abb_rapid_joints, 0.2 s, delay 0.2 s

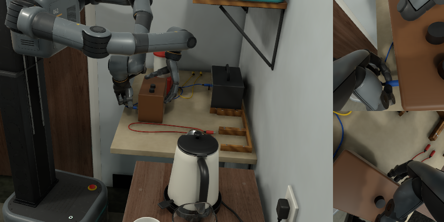R joints 79 24 -71 57 -102 100 -141, 523 -3 129, -68 -27 -69, 72 -3 -70, 96, tips 17 -13 122, 29 106 123, 6 108 124, -18 107 121. L joints 97 16 -109 82 -78 76 27, 426 -49 38, 33 -17 -93, 50 -80 32, 0, tips 17 -34 108, 25 -54 109, 6 -45 63, -14 -43 56. Torso joints 687. Base. Camera 929 -1372 798, -23 85 -48, 96 28 5
T_ROB_R: MoveAbsJ [78.7,23.8,-70.9,57.4,-101.9,99.8,-141.3], vmax, fine, tool0;
T_ROB_R: g_MoveTo 96.0;
T_ROB_R: Set_thumb [16.9,-12.8,121.9];
T_ROB_R: Set_index [29.1,106.3,123.0];
T_ROB_R: Set_middle [5.6,108.0,124.5];
T_ROB_R: Set_ring [-18.0,107.1,120.9];
T_ROB_L: MoveAbsJ [97.4,15.7,-109.1,81.6,-77.6,75.8,26.8], vmax, fine, tool0;
T_ROB_L: g_MoveTo 0.0;
T_ROB_L: Set_thumb [16.9,-33.7,107.6];
T_ROB_L: Set_index [24.6,-54.3,109.1];
T_ROB_L: Set_middle [5.6,-44.6,63.4];
T_ROB_L: Set_ring [-13.6,-42.9,56.1];
Set_torso [687.3];
Set_base [0.0,0.0,0.0];

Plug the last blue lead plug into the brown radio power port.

T_ROB_R: MoveAbsJ [78.7,23.8,-70.9,57.4,-101.8,99.9,-141.2], vmax, fine, tool0;
T_ROB_R: Set_thumb [16.8,-12.7,121.9];
T_ROB_R: Set_index [29.1,105.9,123.5];
T_ROB_R: Set_middle [5.6,105.0,124.5];
T_ROB_R: Set_ring [-18.0,106.7,121.7];
T_ROB_L: MoveAbsJ [97.3,15.7,-109.1,81.0,-77.6,76.0,26.3], vmax, fine, tool0;
T_ROB_L: Set_thumb [19.9,-42.8,103.5];
T_ROB_L: Set_index [23.6,-46.3,104.0];
T_ROB_L: Set_middle [5.6,-45.7,62.4];
T_ROB_L: Set_ring [-13.4,-42.3,56.6];
